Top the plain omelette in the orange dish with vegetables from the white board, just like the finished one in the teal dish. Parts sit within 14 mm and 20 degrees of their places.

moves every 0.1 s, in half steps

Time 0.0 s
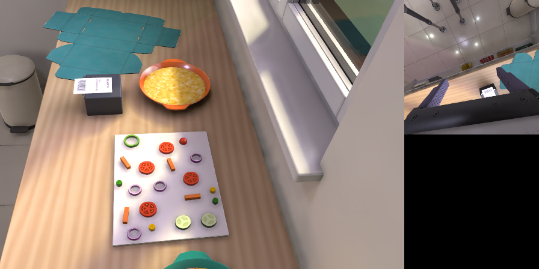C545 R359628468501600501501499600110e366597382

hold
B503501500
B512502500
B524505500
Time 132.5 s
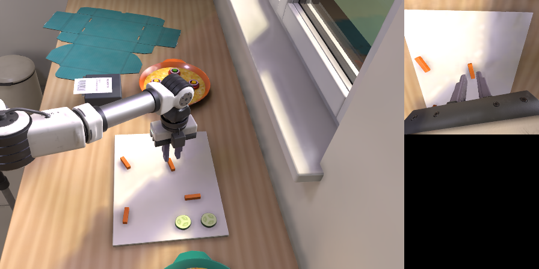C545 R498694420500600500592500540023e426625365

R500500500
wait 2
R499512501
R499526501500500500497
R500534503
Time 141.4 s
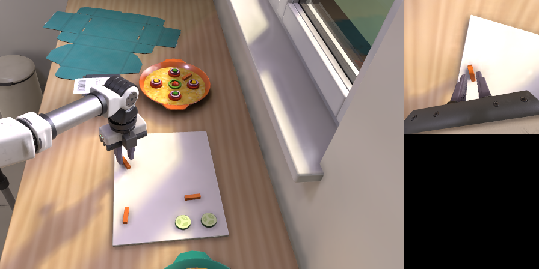C545 R466698419500600500581500559022e408623351

R500524500
R501516501500500500497
hold
R500502500500500500497
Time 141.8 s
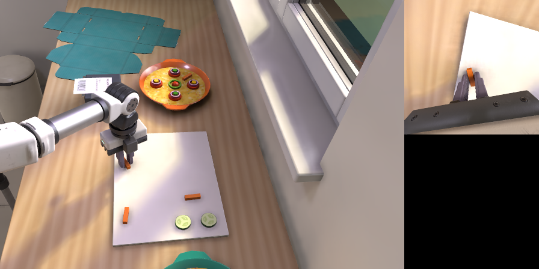C545 R466702419500600500581500559015e409625351

hold
R500500500500500500497
hold
hold
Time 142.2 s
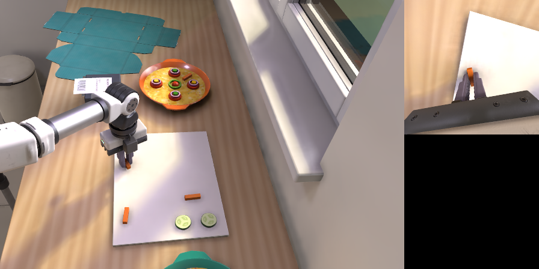C545 R466702419500600500581500559011e409625351

hold
hold
R500500500500500500496
R500500500500500500509
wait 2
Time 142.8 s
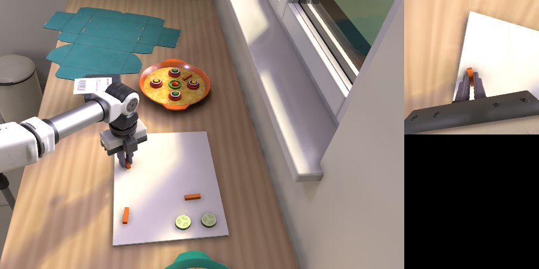C545 R466702419500600500581500559010e409625351

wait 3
R500500500500500500509
R500500500500500500509
R500500500500500500509
R500500500500500500509
R500492500
R500478500500500500509
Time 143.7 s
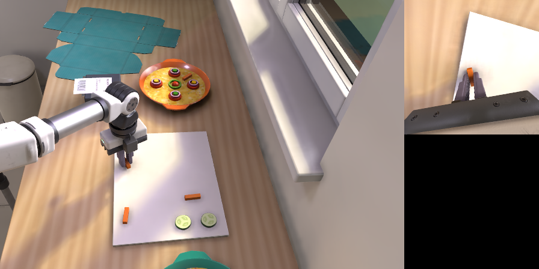C545 R466701419500600500581500559011e409624351

R502460513500498500500
R507442538500496500500
R512442568500494500500
R516458592500492500500
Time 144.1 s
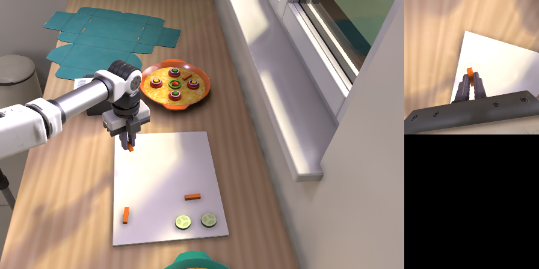C545 R467690428500600499579500562011e413619355

R518476604500492500500
R519490609500492500500
R521496610500494500500
R521500610501494499500
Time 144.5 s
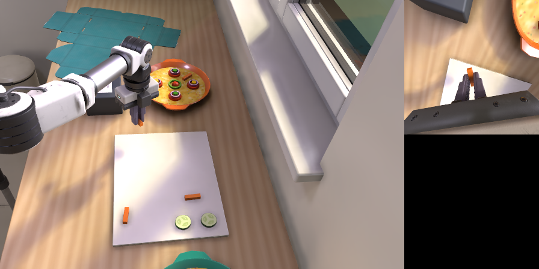C545 R471688451500600499576501565011e429618369

R521500610501494499500
R521500610501492499500
R521500610500492500500
R519500609500492500500
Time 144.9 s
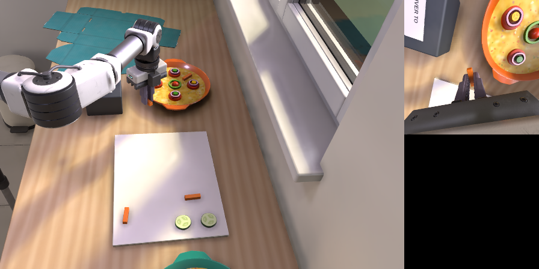C545 R475688473500600499572501569011e441619387

R519500609501494499500
R518498610501494499500
R521498610501494499500
R521500610500492500500
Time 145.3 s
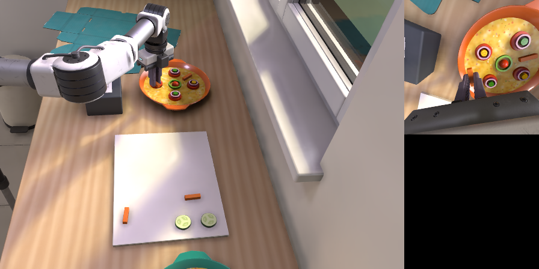C545 R479688495500600499569501572011e449621408

R521502607501492499500
R518504604501492499500
R515506588
R510506561501496499500
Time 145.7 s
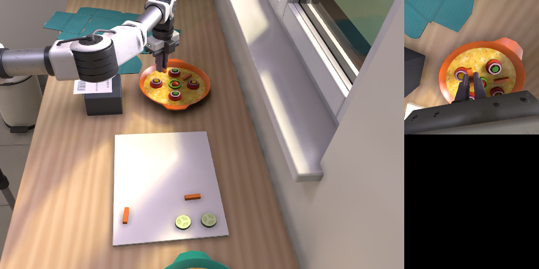C545 R482689515500600499566501575011e452623429

R507504532
R504502513
hold
R500500500
hold
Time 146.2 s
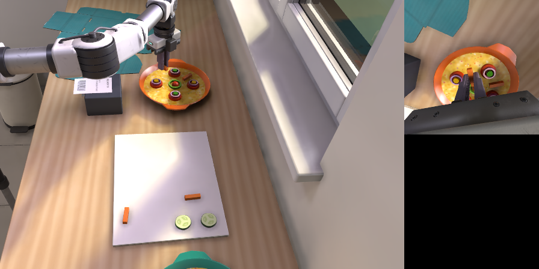C545 R483690518500600500565500576011e452624433

R500508500
R497524500
R496536501
R497542500
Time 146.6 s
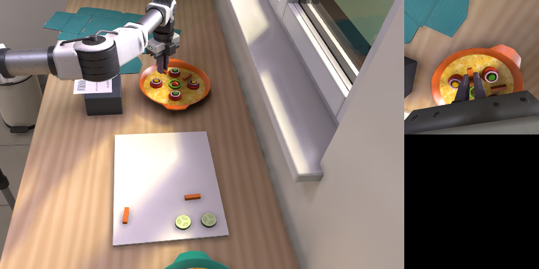C545 R483695518500600500565500576011e452626433

R500536500
R500526500
R499512501500500500510
R500504500500500500508
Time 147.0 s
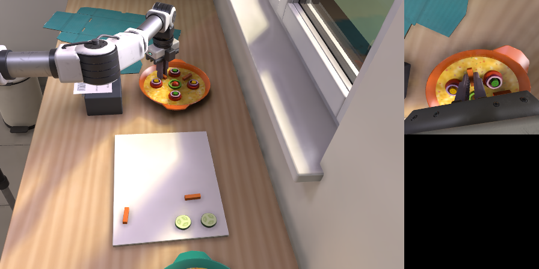C545 R482699518500600500565500576011e452629433

hold
hold
R500500500
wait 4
R500486500
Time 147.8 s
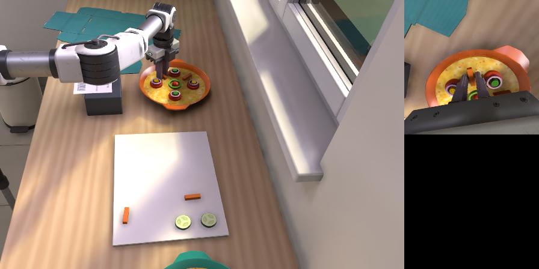C545 R482699518500600500565500576019e452629433

R500468494500498500500
R508452469500494500500
R514448438500490500511
R522460409500488500500
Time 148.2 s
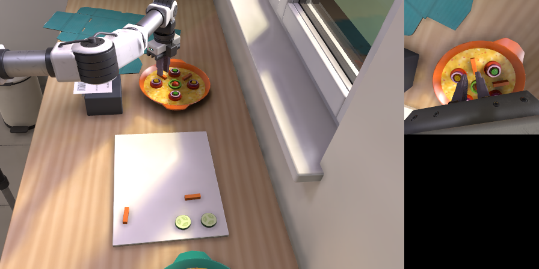C545 R484691512501600500562500578019e452624427

R525478395500486503500
R527492389500486503500
R529496388499486501500
R529500388500486500500
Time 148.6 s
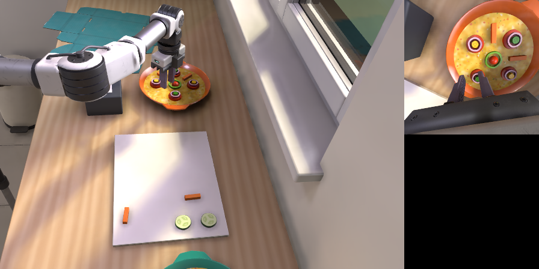C545 R489688490500600500554500584030e450622409

R526500388500484500500
R526502388500484500500
R527500389499486501500
R527500389499486501500
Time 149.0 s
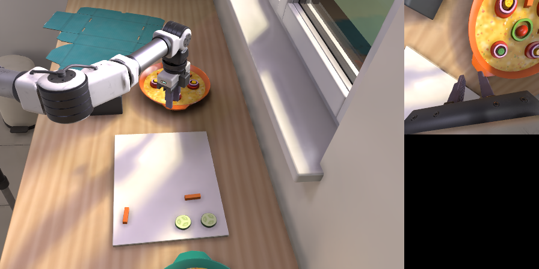C545 R495688467500600500545500589030e444622392

R527500389500486500500
R526500388500486500500
R527500387500486500500
R526500388500486500500
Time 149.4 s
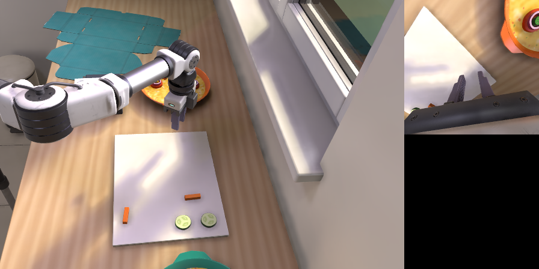C545 R501688445500600500535500594030e438623380

R527500389500486500500
R527500389500486500500
R527500387500486500500
R526502388500486500500
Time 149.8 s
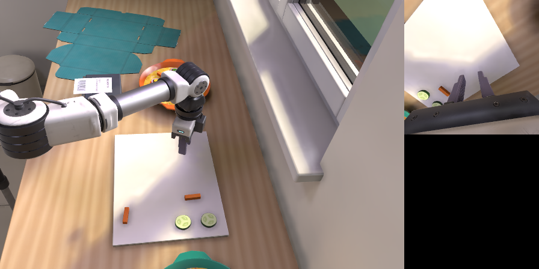C545 R507688422500600501526499597030e432624371

R526506391499486499500
R526514394499486499500
R525522401500488500500
R518524428500490500500
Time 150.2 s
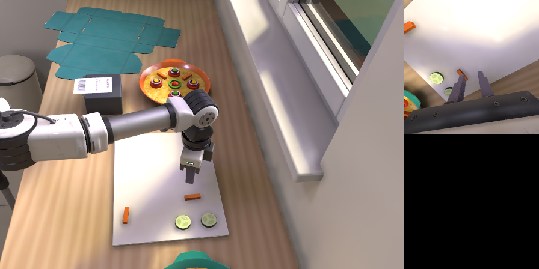C545 R512691400500600500516500599030e428627366

R511522457
R504514482499496499500
hold
hold
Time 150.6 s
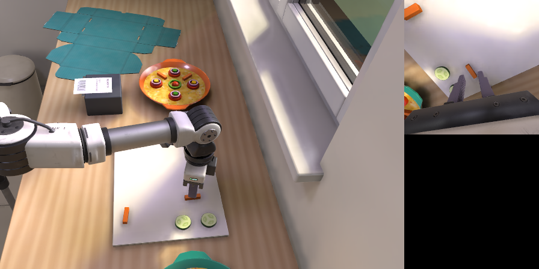C545 R513694394500600500513500599030e427629365

hold
R500512500
R500526500499500501497
R500536500
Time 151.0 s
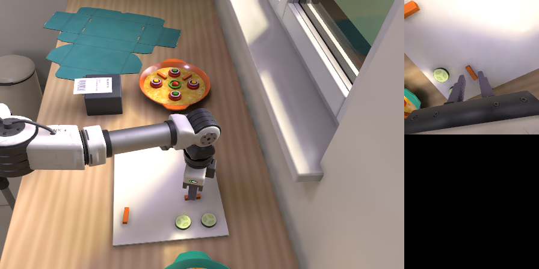C545 R513697394500600499513501599030e428630365

R500534503
R499524501
R500516500500500500497
hold
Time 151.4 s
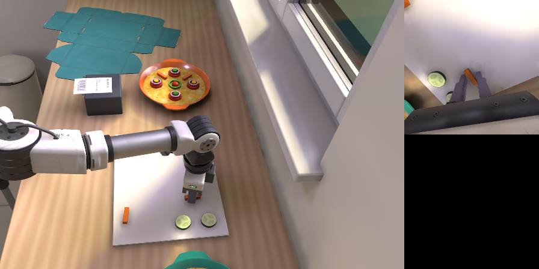C545 R513702394500600500513500599024e428632366

R500502500500500500497
hold
R500500500501500499497
hold
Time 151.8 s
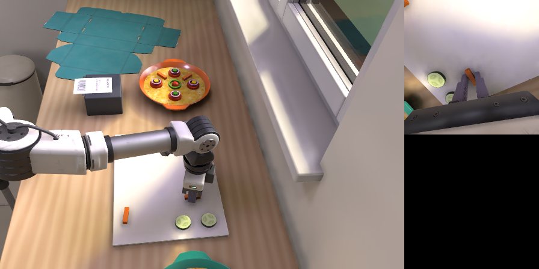C545 R513702394500600500513500599018e428633366

R500500500500500500497
hold
R500500500500500500497
hold
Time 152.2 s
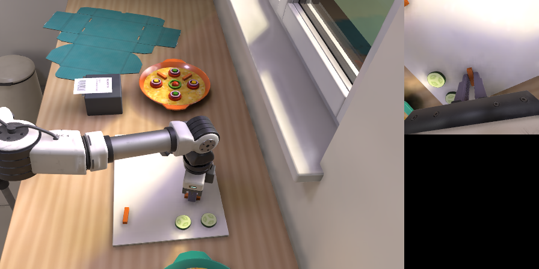C545 R513702394500600500513500599012e428633366

R500500500500500500497
R500500500
hold
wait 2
R500500500500500500496
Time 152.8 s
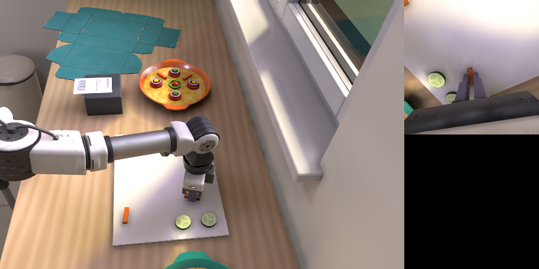C545 R513702394500600500513500599011e428633366

R500500500500500500509
hold
hold
hold
hold
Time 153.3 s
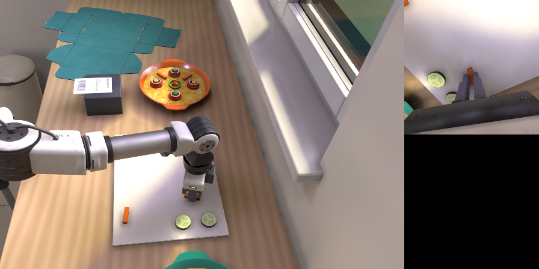C545 R513702394500600500513500599011e428633366

R500500500500500500509
R500500500500500500509
R500500500500500500509
R500500500500500500509
hold
R500492500500500500509
R500478500
R499458516500504500500
R496440541500510500500
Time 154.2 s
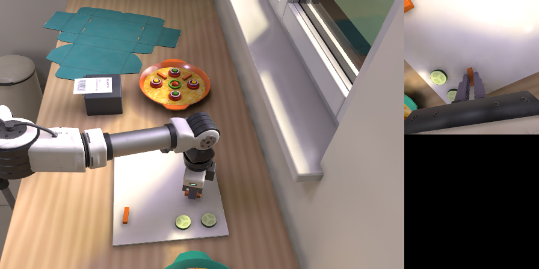C545 R513698395500600500514500599011e428630366

R496440572500516500500
R495456596500518500500
R494478609500518500500
R494490615500516500500
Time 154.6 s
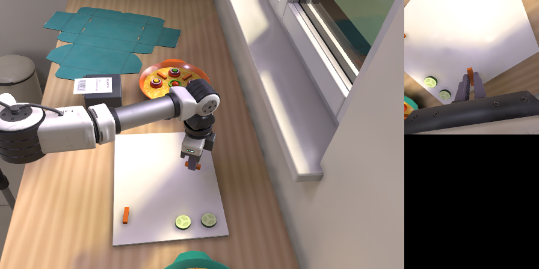C545 R512688413501600500525500597011e432625371

R493498616501516501500
R493500616501518501500
R493502616500518500500
R494500615500518500500
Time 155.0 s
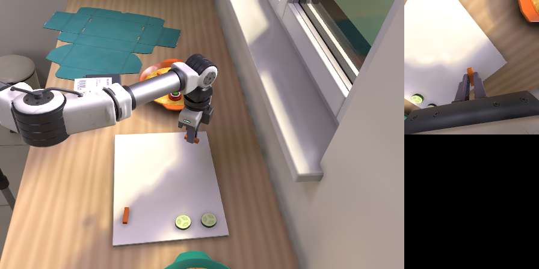C545 R510688436500600500537500593011e439624381

R494500615500516500500
R494500615501516499500
R493500616501518499500
R493500613500518500500
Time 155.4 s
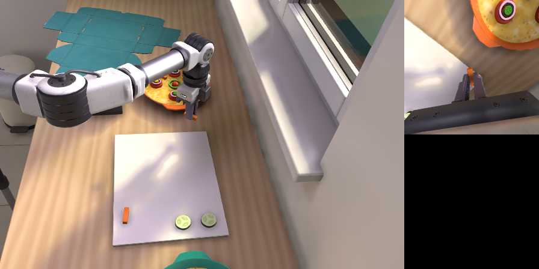C545 R509688460500600500548500588011e446624395

R491500615500518500500
R493500616500516500500
R493502613501516499500
R494504609501516499500
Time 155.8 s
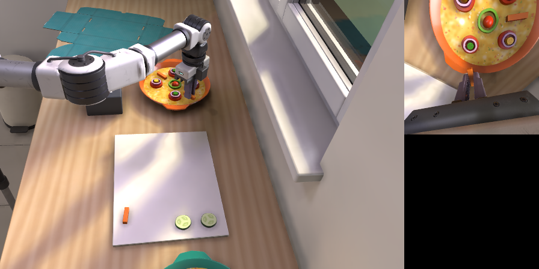C545 R507688483500600500558500581011e451624413

R494506592500514500500
R496506567500510500500
R497506537
R500502514501502499500
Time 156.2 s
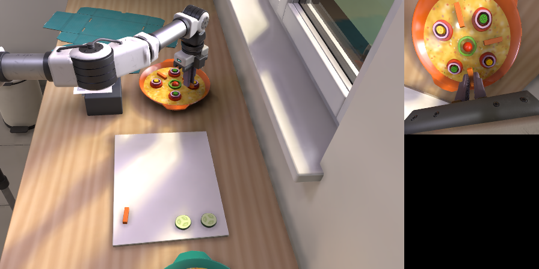C545 R506689498500600500564500577011e452626425

hold
hold
hold
R500516497
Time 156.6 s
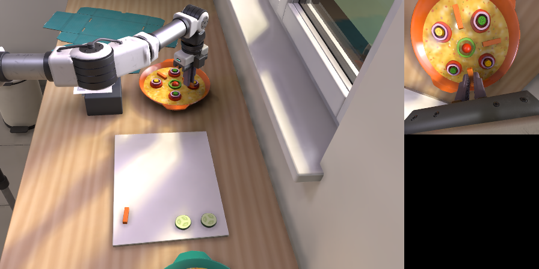C545 R506689498500600500565500576011e452626425

R500532497
R501544499
R501542499
R501532499
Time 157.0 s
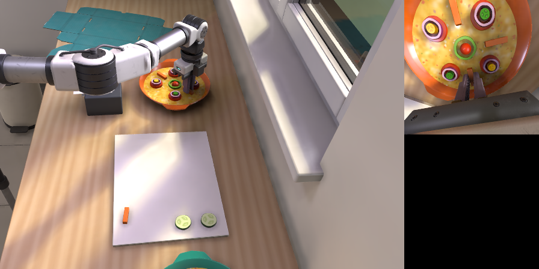C545 R506698498500600500565500576011e452630425

R501518499499502499510
R500508500500502500508
R499504501500500500500
hold
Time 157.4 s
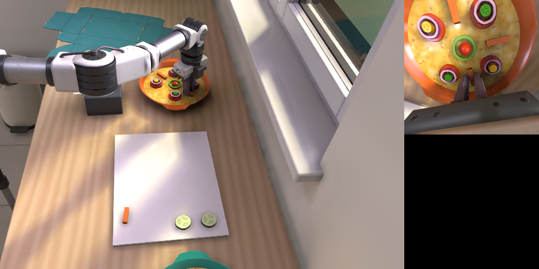C545 R506699498500600500565500576020e452631425

hold
hold
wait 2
R500484500
R499468493500502500500
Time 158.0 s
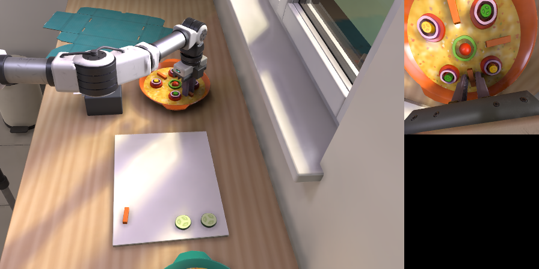C545 R506699498500600500565500576019e452630425

R491452469500508500500
R484448439500514500503
R475460414500520500500
R472478400499522501500
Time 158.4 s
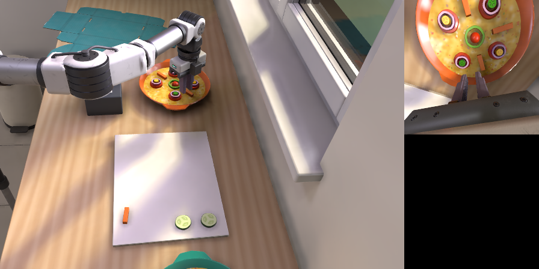C545 R503689487501600500571499570019e451624413

R469492394499522501500
R469496391499520501500
R468500390501520501500
R469502391501520501500
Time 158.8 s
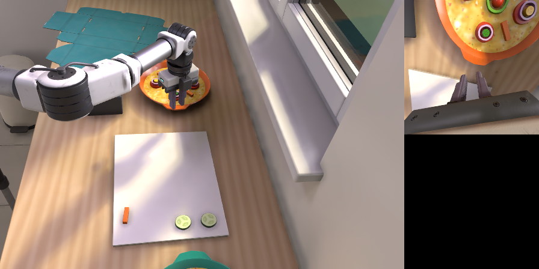C545 R497688465501600500581500559022e444621392

R469502391499522501500
R469500391499522501500
R469500391499520501500
R469500391499520501500
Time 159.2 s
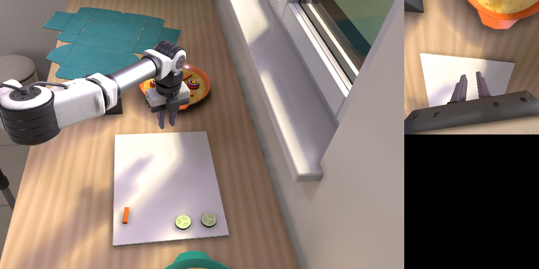C545 R491688443500600500589500546022e433619374

R469500391499520501500e436502426
R469500391500522500500e431502430
R469502391500520500500
R468500393500520500500
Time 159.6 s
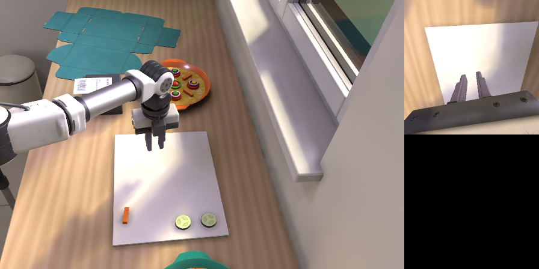C545 R485688421500600500595500532022e419619359

R468500393500520500500
R469500391499522501500
R469504391500522503500
R469506394501520501500
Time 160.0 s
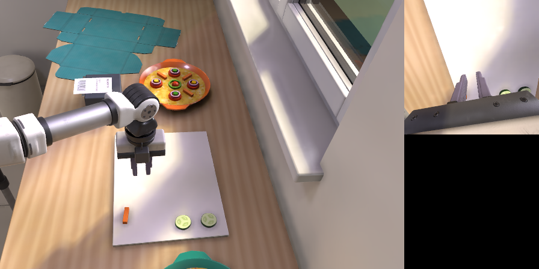C545 R479688399500600500598500518022e404618349

R469514397500520500500
R471522404497518500500
R480526429499514501500
R488522458500510500500
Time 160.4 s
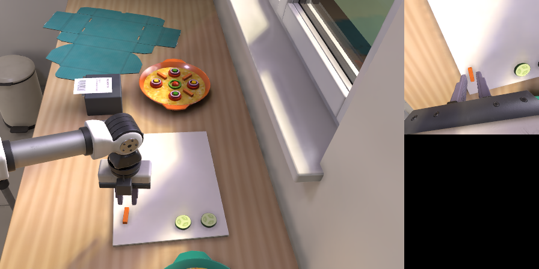C545 R473692380500600500600500505022e392620343

R496514482
hold
hold
hold
R500512500
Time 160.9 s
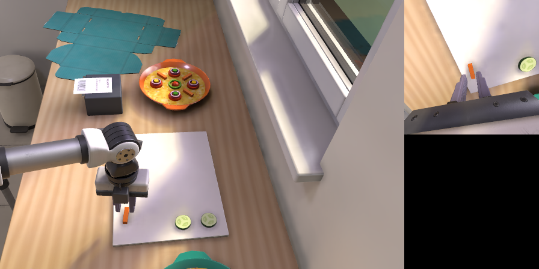C545 R473694378500600500600500503022e390621343

R500526500500500500497
R500534500
R501532501
R501524501
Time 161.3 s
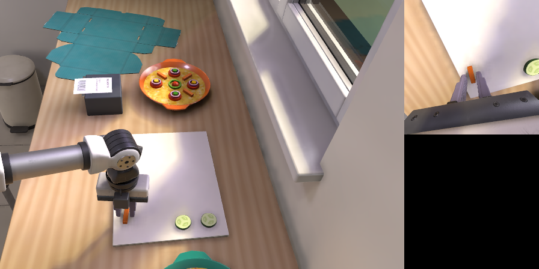C545 R473699378500600500600500503022e391624343

R500516500
R500508500500500500497
hold
R500500500500500500497
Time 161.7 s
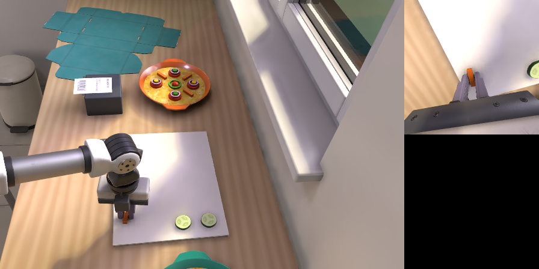C545 R473702378500600500600500503016e391625343

hold
R500500500500500500497
hold
hold
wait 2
